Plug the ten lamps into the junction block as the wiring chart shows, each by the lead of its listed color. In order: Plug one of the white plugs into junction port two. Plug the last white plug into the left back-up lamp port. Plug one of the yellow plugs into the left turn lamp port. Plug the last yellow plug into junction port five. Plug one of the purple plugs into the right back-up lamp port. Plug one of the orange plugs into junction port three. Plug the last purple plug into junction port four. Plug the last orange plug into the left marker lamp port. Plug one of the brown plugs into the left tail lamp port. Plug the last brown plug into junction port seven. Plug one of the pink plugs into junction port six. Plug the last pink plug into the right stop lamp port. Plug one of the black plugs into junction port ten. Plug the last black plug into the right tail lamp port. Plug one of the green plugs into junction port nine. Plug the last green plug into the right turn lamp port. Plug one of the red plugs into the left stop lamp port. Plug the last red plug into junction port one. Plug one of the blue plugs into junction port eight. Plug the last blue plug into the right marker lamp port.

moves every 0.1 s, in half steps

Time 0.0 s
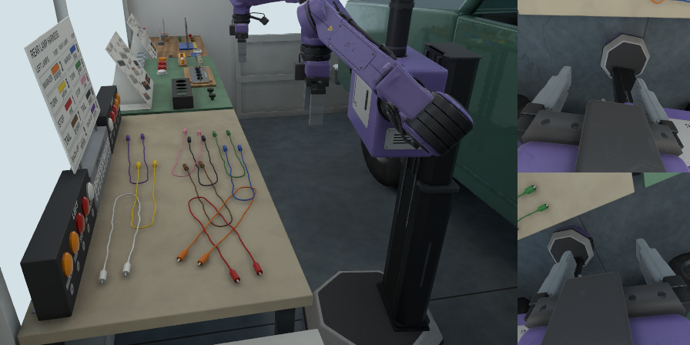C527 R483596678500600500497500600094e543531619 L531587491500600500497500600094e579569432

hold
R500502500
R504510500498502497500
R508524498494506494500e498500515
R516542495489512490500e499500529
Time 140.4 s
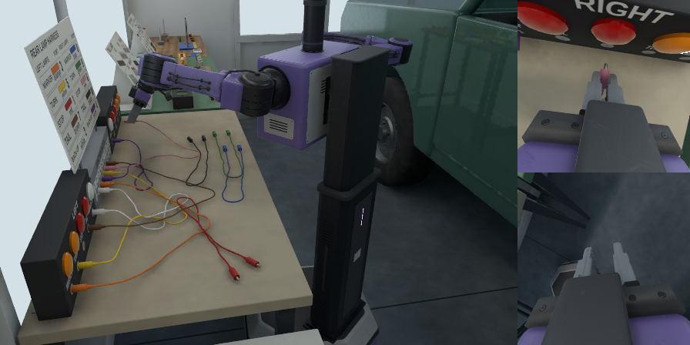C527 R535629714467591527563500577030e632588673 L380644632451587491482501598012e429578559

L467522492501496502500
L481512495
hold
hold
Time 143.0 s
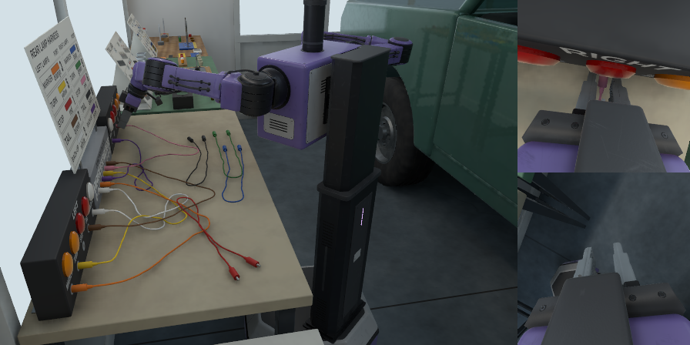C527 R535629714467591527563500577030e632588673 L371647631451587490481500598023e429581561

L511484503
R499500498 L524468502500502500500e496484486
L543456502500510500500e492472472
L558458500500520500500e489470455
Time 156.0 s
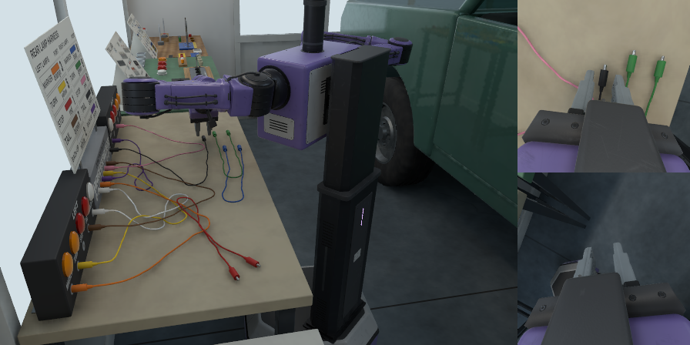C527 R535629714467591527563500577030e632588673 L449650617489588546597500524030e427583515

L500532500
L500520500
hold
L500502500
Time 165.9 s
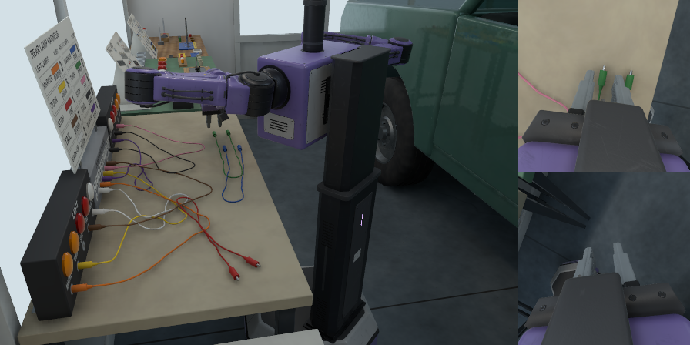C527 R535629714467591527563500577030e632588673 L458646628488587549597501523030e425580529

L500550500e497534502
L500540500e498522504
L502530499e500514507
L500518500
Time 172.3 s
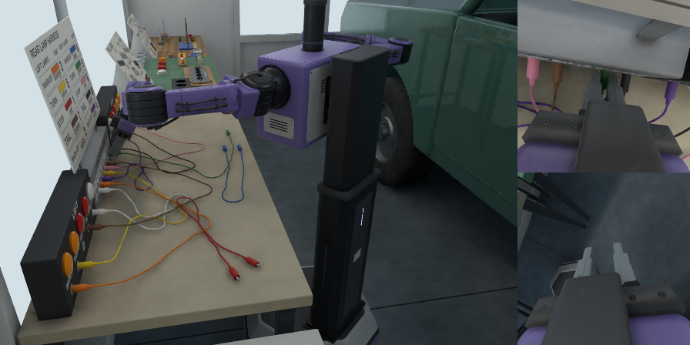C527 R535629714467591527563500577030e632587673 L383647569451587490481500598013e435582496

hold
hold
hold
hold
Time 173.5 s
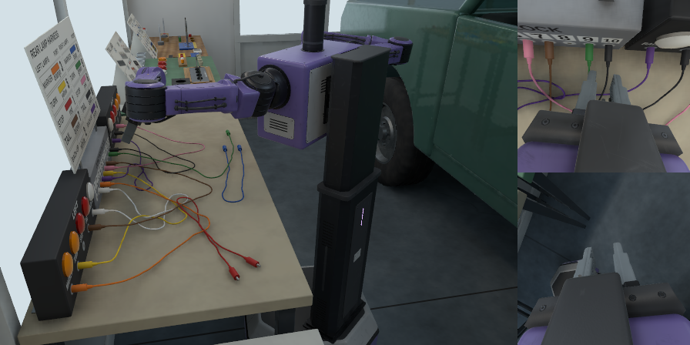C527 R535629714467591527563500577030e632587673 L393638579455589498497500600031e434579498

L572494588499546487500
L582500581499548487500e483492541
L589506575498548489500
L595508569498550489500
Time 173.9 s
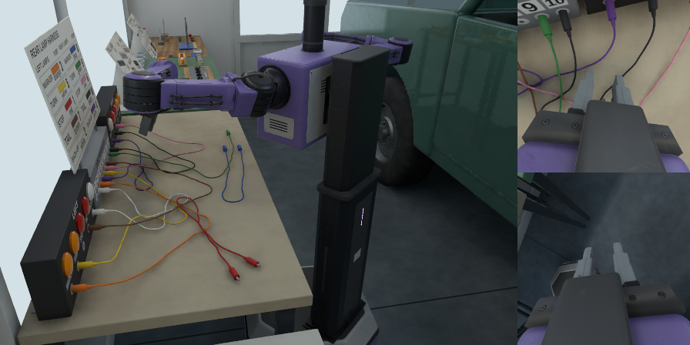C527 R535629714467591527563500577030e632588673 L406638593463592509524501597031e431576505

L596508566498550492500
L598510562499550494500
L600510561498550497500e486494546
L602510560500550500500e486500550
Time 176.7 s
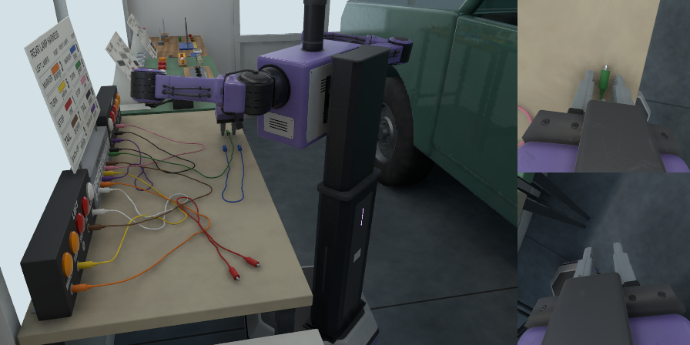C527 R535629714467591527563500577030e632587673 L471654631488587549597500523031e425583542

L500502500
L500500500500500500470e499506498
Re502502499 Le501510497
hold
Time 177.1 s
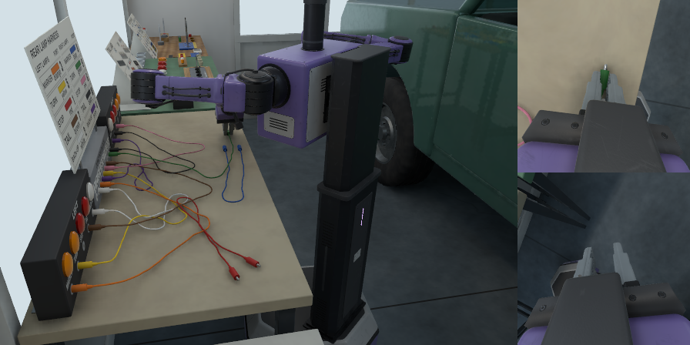C527 R535629714467591527563500577030e632587673 L470654631488587549597500523012e425584542

hold
L500500500
hold
L500498500
L496488500
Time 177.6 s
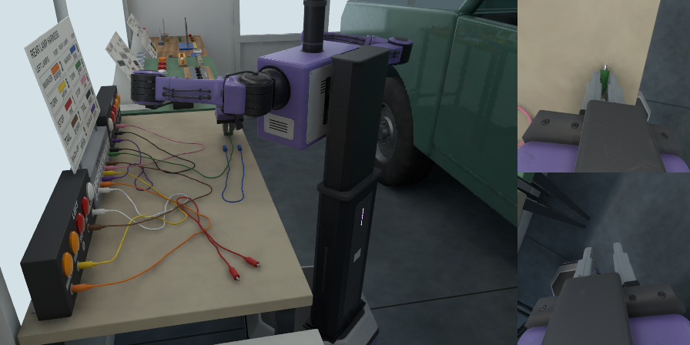C527 R535629714467591527563500577030e632587673 L470654631489587549597500523012e425585542

L489474502500498500500
L474460507499490498500
L458452511501478497500
L437450515501466495500
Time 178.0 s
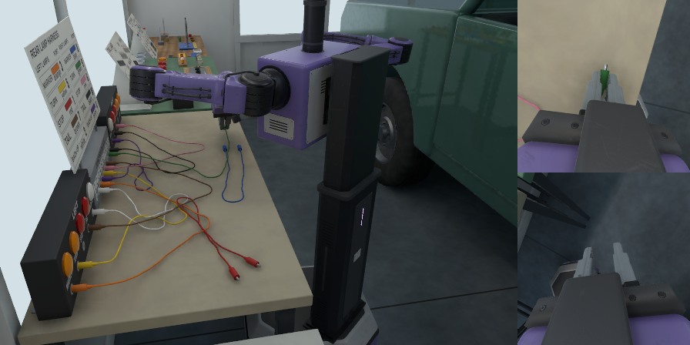C527 R535629714467591527563500577030e632587673 L466647632486587548595499530012e425581540

L423450519503458493500
L410454521503454493500e501478486
L404458523504452495500e501480490
L401464522504452495500e501486495
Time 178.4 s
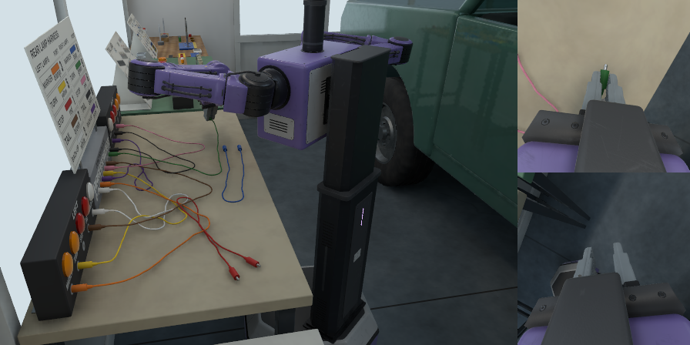C527 R535629714467591527563500577030e632587673 L451640635477587544584495554012e425577538

L400468523504452495500e503486505
L400472523504452495500e502488508
L400476523504454495500e503488512
L400482523505454497500e502494515
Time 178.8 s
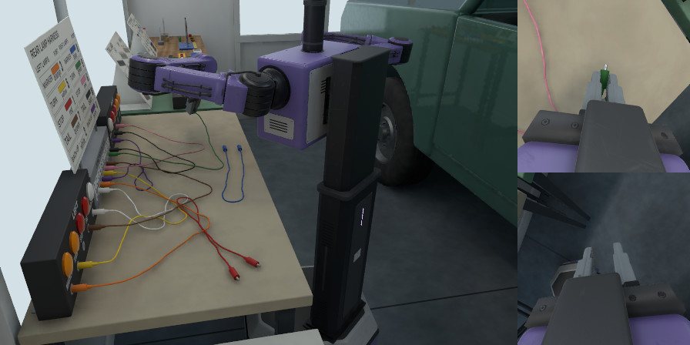C527 R535629714467591527563500577030e632587673 L434635639468587539566491575012e425574539

L397484523505454497500e502496520
L397488523506452499500e503498524
L397492523506452499500e504498530
L397498523506454499500e505502535
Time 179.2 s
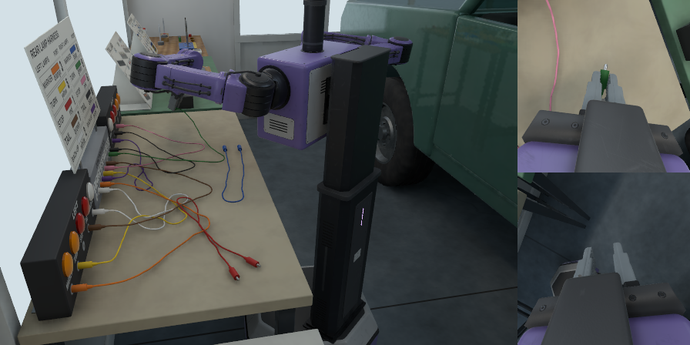C527 R535629714467591527563500577030e632587673 L417634643460586531543487589012e426574543

L397502523508454498500e506502541
L399508522508454498500e506510541
L400512520509452499500e508512549
L399520519507452500500e510520552
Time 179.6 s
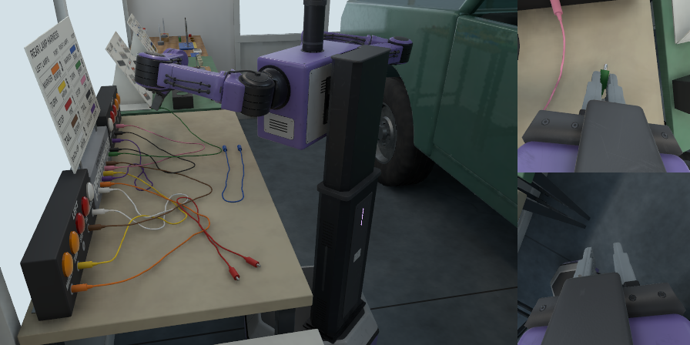C527 R535629714467591527563500577030e632587673 L399635647454586523517483597012e427575550

L400524516507454500500
L402532515507454500500
L406536510508456502500
L413542506507462503500
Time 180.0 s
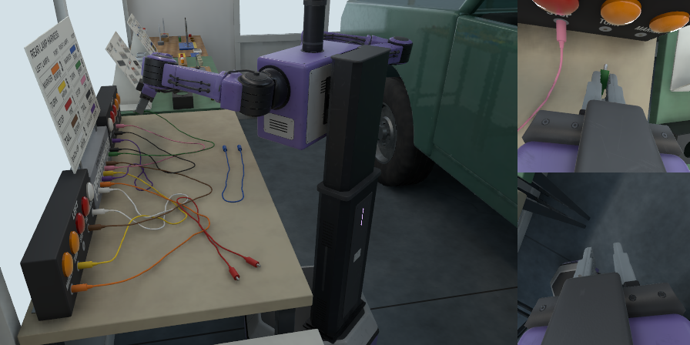C527 R535629714467591527563500577030e632587673 L383640649449585513490479597012e429579560

L424542502504472502500
L440540497
L456530496501494502500
L474520495
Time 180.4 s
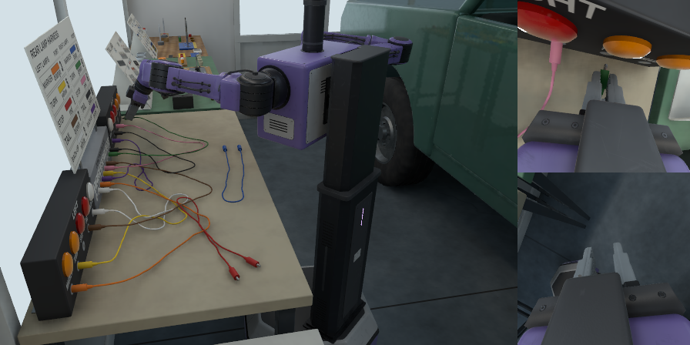C527 R535629714467591527563500577030e632587673 L373646649448585509481478596012e432584567

hold
hold
L500500500
hold
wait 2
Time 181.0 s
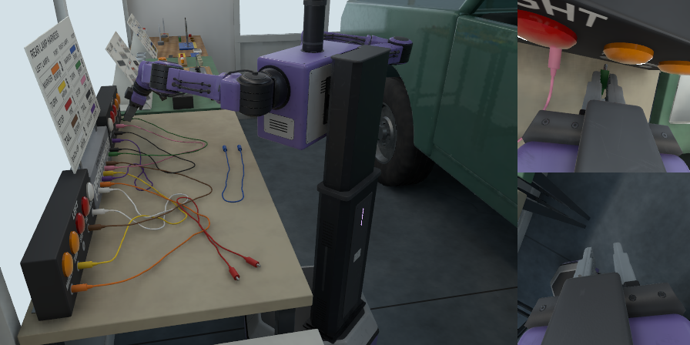C527 R535629714467591527563500577030e632587673 L372647649447584509481478596012e432585567

L493500500
L486500497
L478500495
L474500495
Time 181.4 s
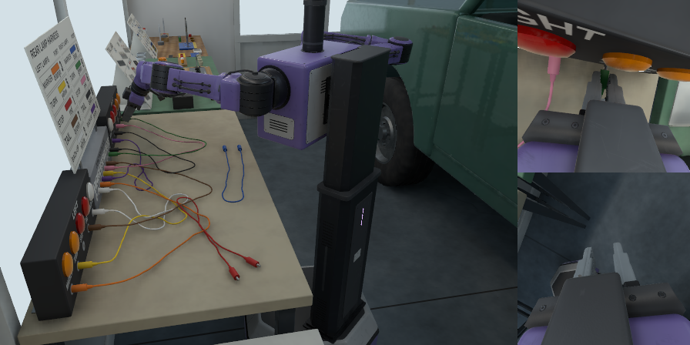C527 R535629714467591527563500577030e632587673 L369647648447585509481478596012e432585568

L471500494
L468500494
L471500494
hold
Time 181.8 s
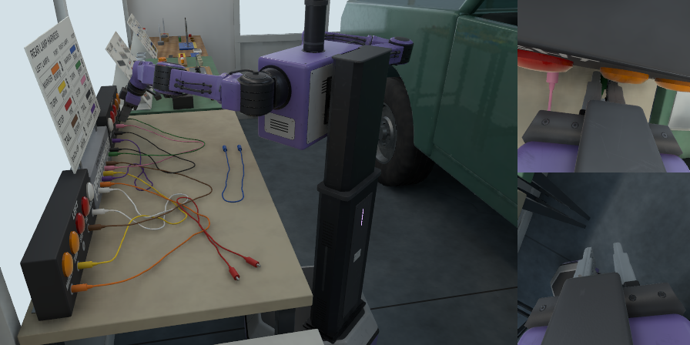C527 R535629714467590527563500577030e632587673 L367647648449585509481478596012e433586569

hold
hold
L492500498e496504493
L501500502
L503500501
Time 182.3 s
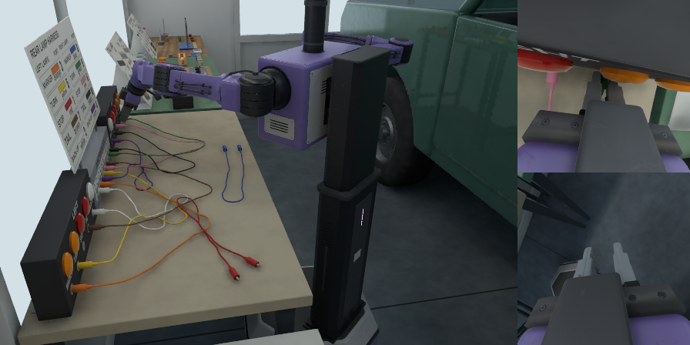C527 R535629714467591527563500577030e632588673 L367647648448585509481478596012e433587569

L503500501501500502511
hold
hold
R502500499 L502500503
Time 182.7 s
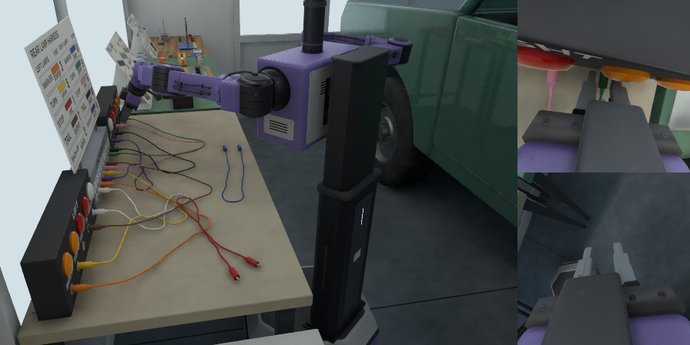C527 R535629714467591527563500577030e632588674 L368647648448585510481478596023e433586568

L501500502
hold
hold
R498500501 L499498498
hold
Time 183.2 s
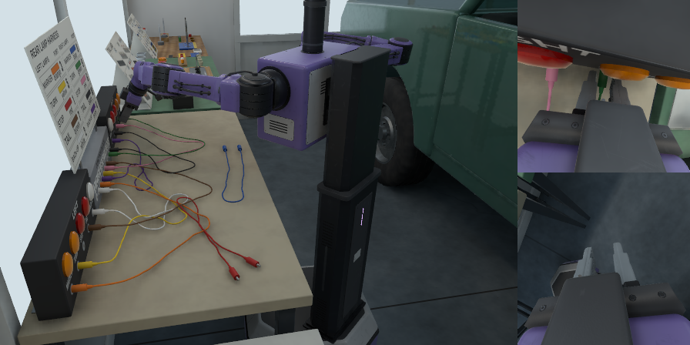C527 R535629714467591527563500577030e632588673 L368647648448585510481478596023e433586568

L499500498
R491500494500496500500 L505492497
R475502482499490498500 L517476494
R450502467498482497500 L536462483500504500500
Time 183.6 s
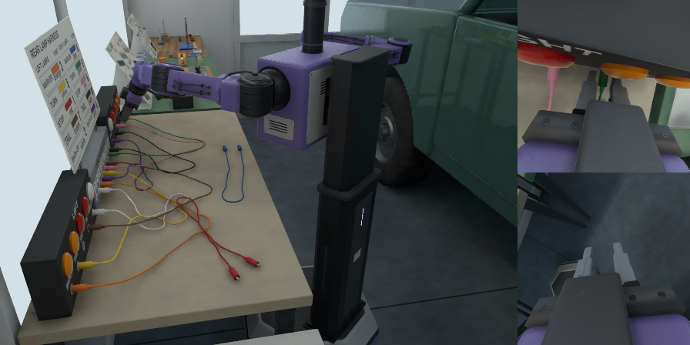C527 R533629713467591526562500579030e632588674 L369646648448585510481478596023e432585567

R426504451496474493500 L553454464497510499500e470462427
R407506439495468491500 L562456437495518499500
R394508429495464491500 L565462410492526495500
R388508423495460491500 L560472391492532495507
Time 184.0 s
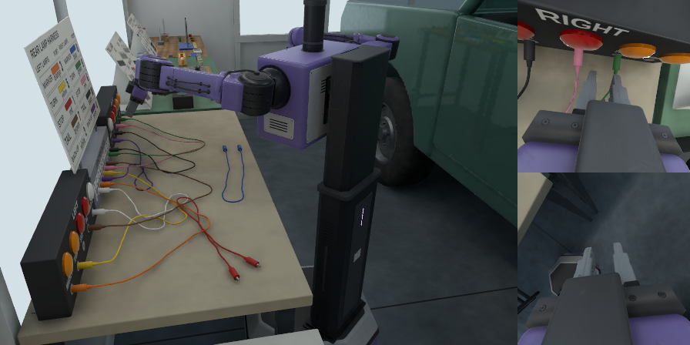C527 R519630704467593518548500588030e621586686 L378638639449585512490480597023e427578552

R387508421496458493500 L556480380490534495500e484486349
R386508419498458492500 L553484375490534495500
R386508419499458494500 L549486372490534495500
R386508419499458494500 L546488372491534496500
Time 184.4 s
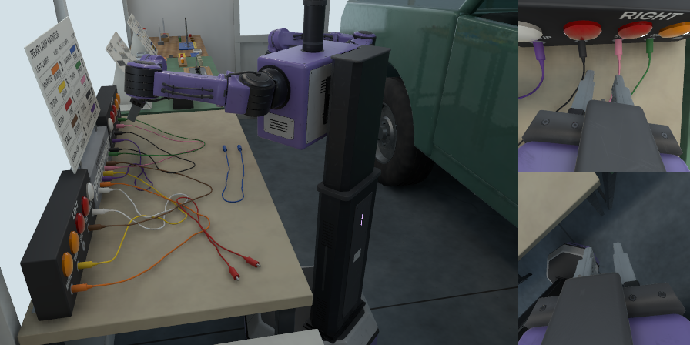C527 R500632691469595508525500597030e600585698 L387635619453587518509484598030e425576527

R388508418500458496500 L544488371489534497500
R388508418499458498500e365502523 L543488369489534497500
R388508416499458498500e366504511 L541488370489534497500e553534363
R390508415500458500500e370508501 L538490370489534497500e565540367
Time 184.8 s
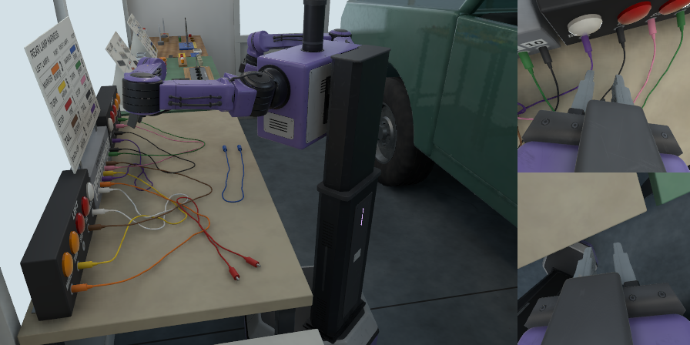C527 R481633677470596500501500600030e578585702 L394633598458588522528489595030e431579503

R390508415499458503500e371508491 L538490370488534500500
R392508413500458504500e378512483 L537488368488536500500
R391508412499458505500e381512476 L538488370488536500500
R394508410498458508500e387516468 L536488373490534499500
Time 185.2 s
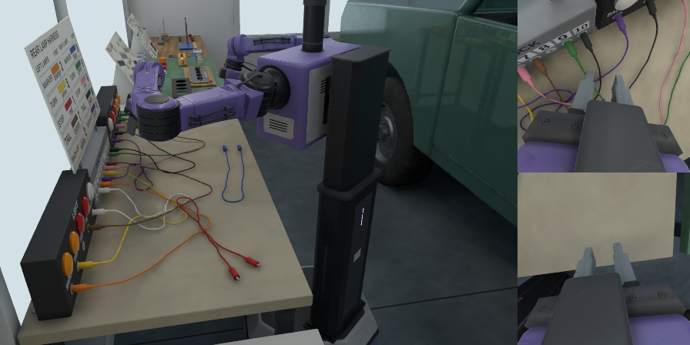C527 R463635663471595493476500597030e556586700 L400631576463589525547495588030e446586482

R395508407496458509500e392520460 L534492382491530501500
R397508406496458509500e397528453 L527492397491526501500
R398508405496460512500e400526446 L521494422493520500500
R401510401494460513500e404532438 L513496448495514499500
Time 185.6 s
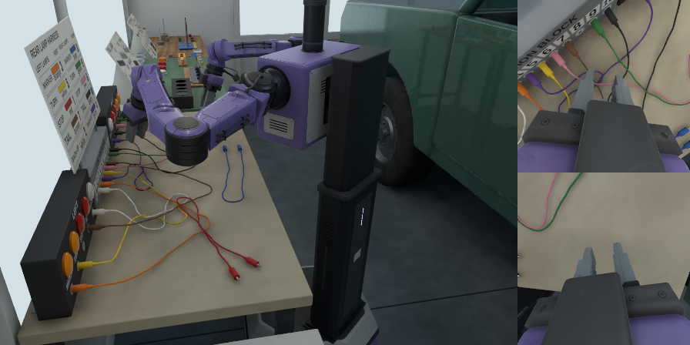C527 R445636647470594483453501589030e537590692 L405629558466590527560499580030e462594470

R402512400494460513500e410530433
R405512396491458512500e415532425
R410512393491458512500e417530417 L501500497
R417510394489460513500e428530415
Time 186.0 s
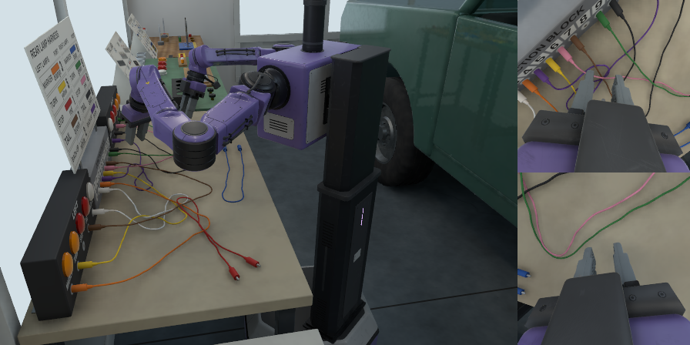C527 R429638629470591472433501575030e522595680 L406629555467591527563500578030e465595469

R427510399489464513500e434526414
R443508413490468511500e449520423
R457508433491476508500e462514437
R471506457494484506500e476510456
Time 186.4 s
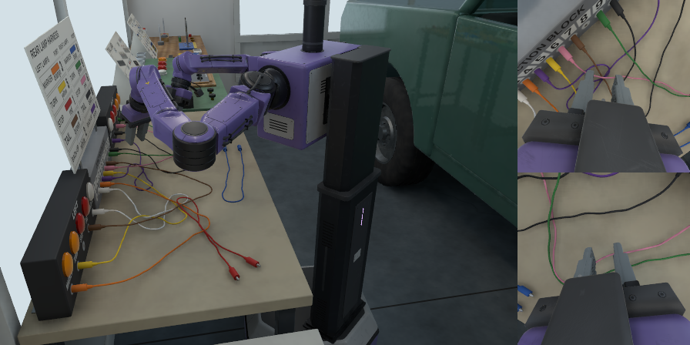C527 R419640613472588461420501560030e512598666 L406629555468591526563500578030e465595469

R485502479
hold
hold
R500500500
hold
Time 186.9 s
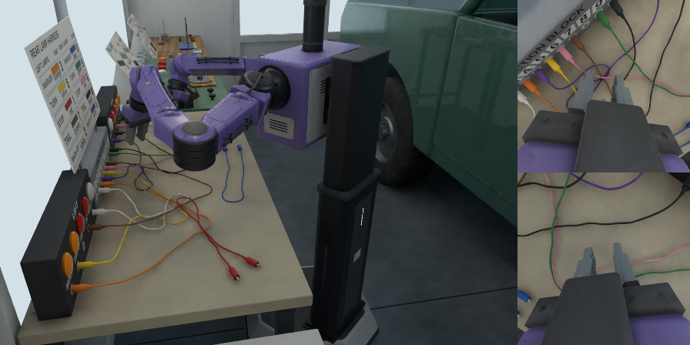C527 R417640610472587459418501557030e511599663 L406629555468591526563500578030e465595469

hold
B500500503
B500500510
B500500518
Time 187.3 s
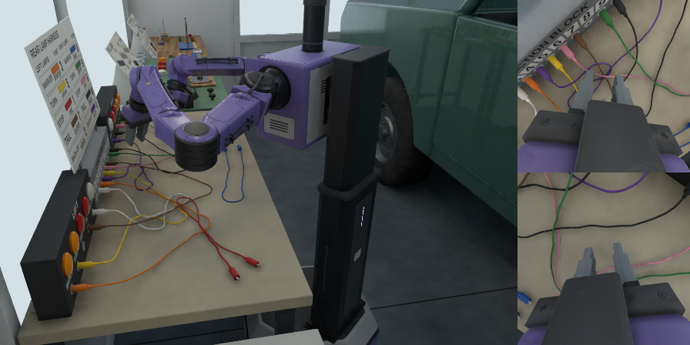C527 R416640608472586458417501556030e510599663 L406629552467591526561500579030e466595468

B500500526
L501500497 B500500533
L501500497 B500500540
R501500497 B500500546
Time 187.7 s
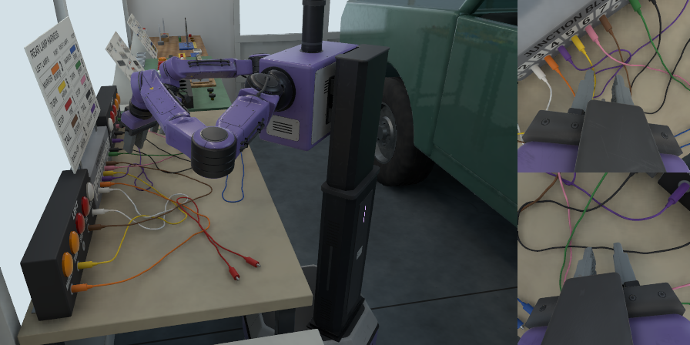C527 R413640594477587456412501547030e501599659 L409629538465591522553500585030e476595461

B500500552
B500500558
L501500497 B500500564
B500500568
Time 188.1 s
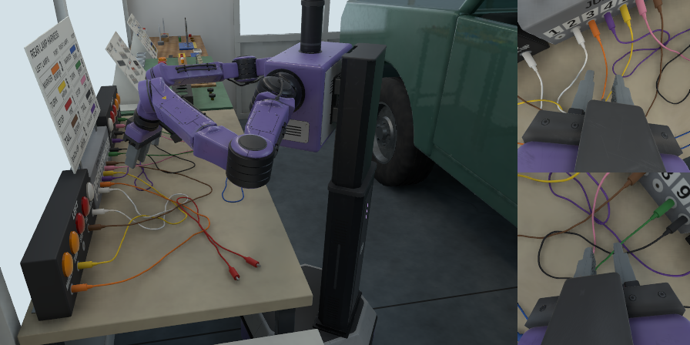C527 R411641570485587452405501531030e487599649 L417629513461591516537500593030e496595450

B500500573
B500500576
B500500580
R502498499 B500500582
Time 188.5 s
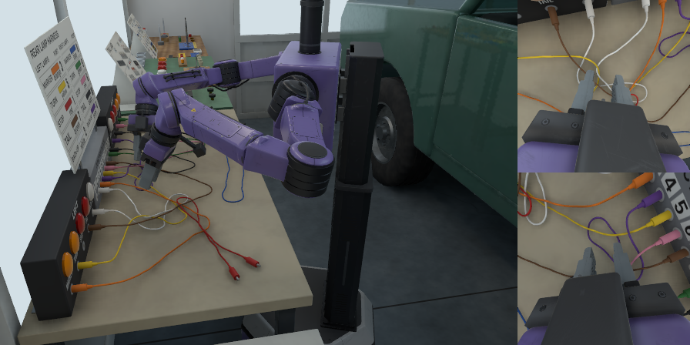C527 R415641538496587450400501509030e472599634 L433629485459591507515500599030e524596441

B500500585
B500500586
B500500587
R500500500 B500500586
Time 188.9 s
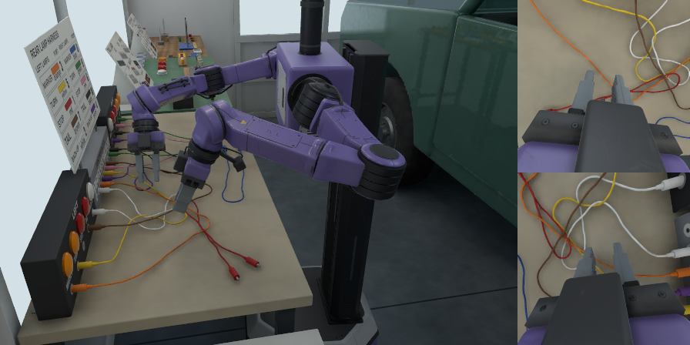C527 R428640506509587451401501483030e458599612 L459629458458591496490500599030e557596439

B500500586
B500500585
B500500583
B500500580
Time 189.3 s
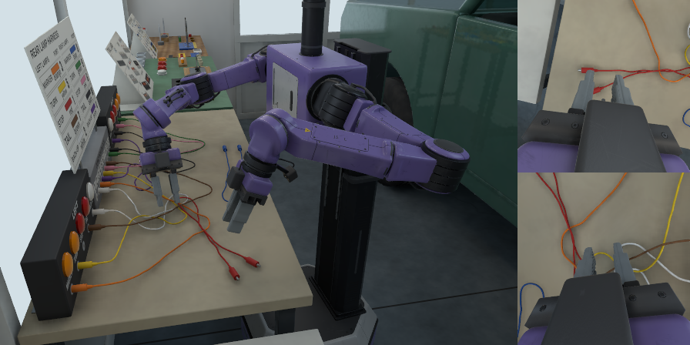C527 R447640478521587454409501460030e451599588 L489629440460591486466500594030e590596445

B500500577
B500500573
B500500568
B500500563
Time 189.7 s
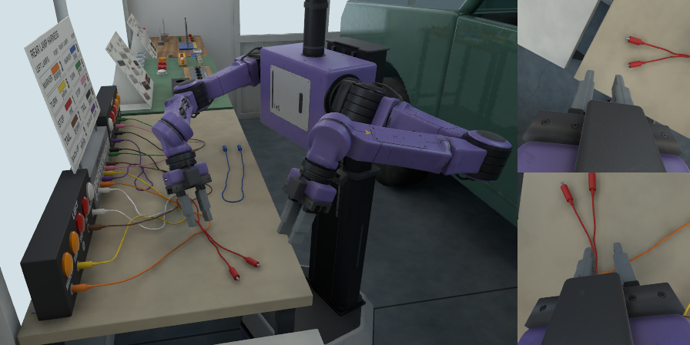C527 R469640458530587460419501441030e449599567 L518629430464591478447500585030e616596457

B500500558
B500500553
B500500547
R498500501 B500500540
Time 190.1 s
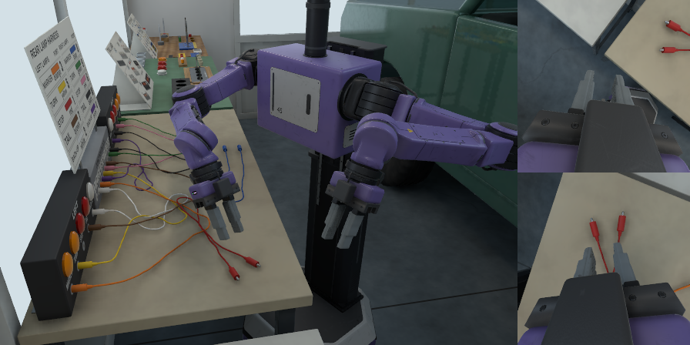C527 R487640448535587465429501430030e451599551 L540629427468591473435500576030e633596469

R497500502 L498500501 B500500532
B500500525
L497500502 B500500518
B500500511
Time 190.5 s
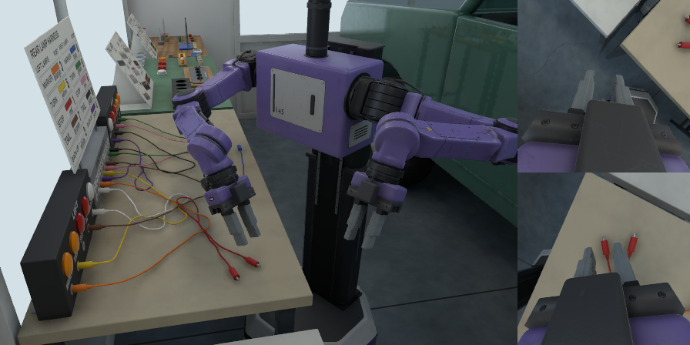C527 R495640444538587467434501425030e453599543 L549629427470591471430500571030e641596476

R498498501 L496498500
hold
hold
R498500501 L500500500
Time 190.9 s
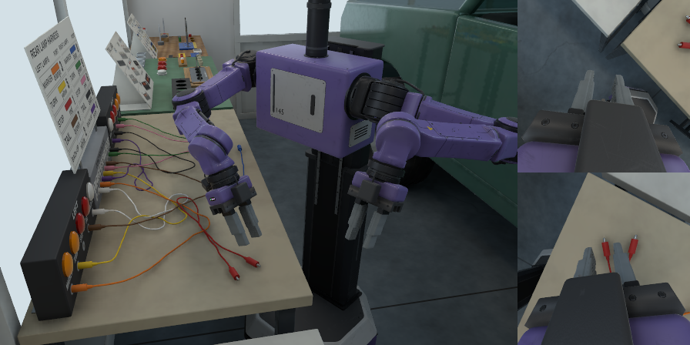C527 R496640444538587467434501425030e453599543 L549629427470591471429500571030e641595476

hold
hold
hold
R500512500
R502526499
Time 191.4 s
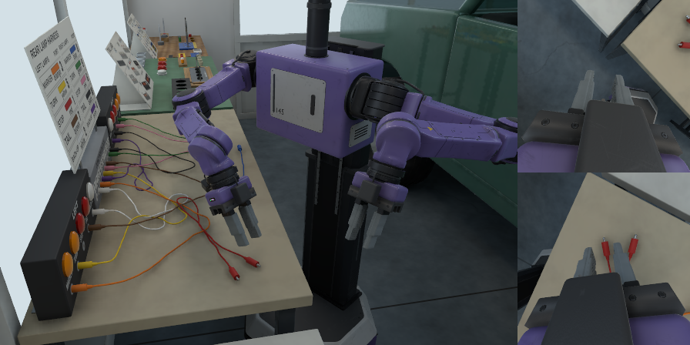C527 R495641444538587467434501425030e453599543 L549629427470591471429500571030e641595476

R503546498500498500500
R506556499
R503556498
R502546499e510528501
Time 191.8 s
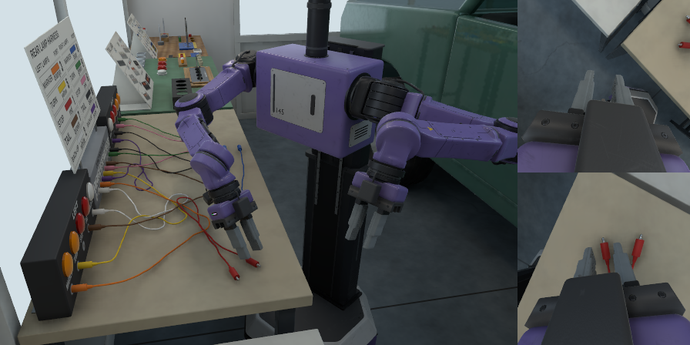C527 R496650443538587468435501424030e454602543 L549629427470591471429500571030e641595476

R500532500e507522500
R501522502
R500512500
hold
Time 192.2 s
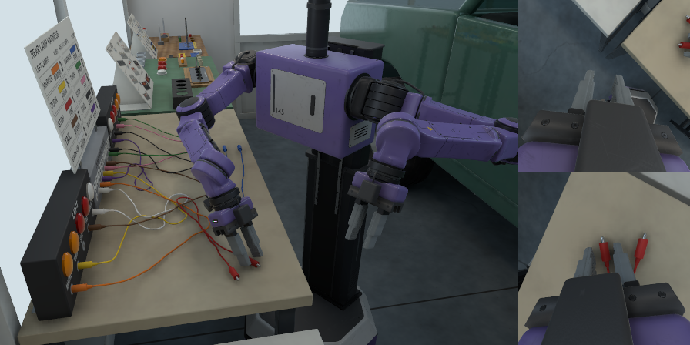C527 R496654443538587468435501424030e455605543 L549629427470591471429500571030e641596476

hold
hold
R498500501500500500470
hold
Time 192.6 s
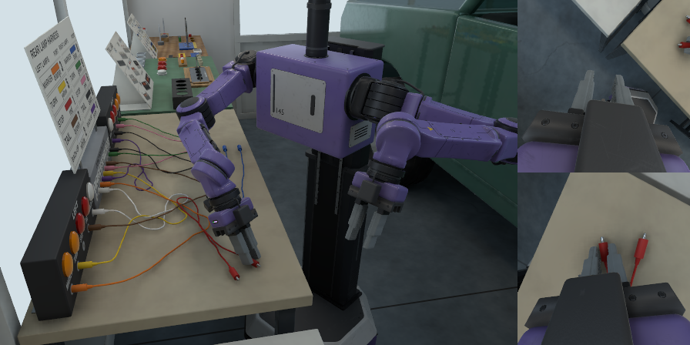C527 R496654443538587468435501424012e455605543 L549629427470591471429500571030e641596476

hold
hold
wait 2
R498492501
R496480500
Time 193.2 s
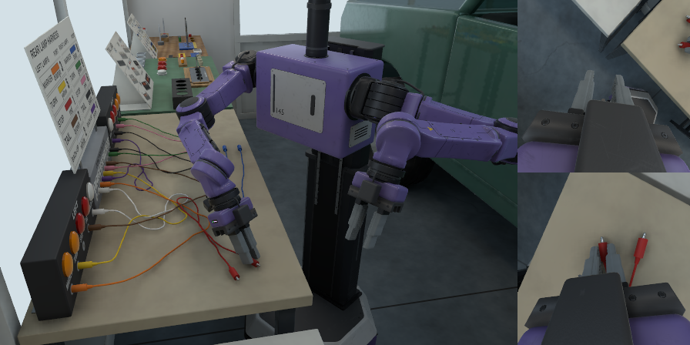C527 R496653444538587468435501424012e455605543 L549629427470591471429500571030e641596476

R489470502500506500500
R482464501502516499500
R471462501502530496500
R462464502502538496500
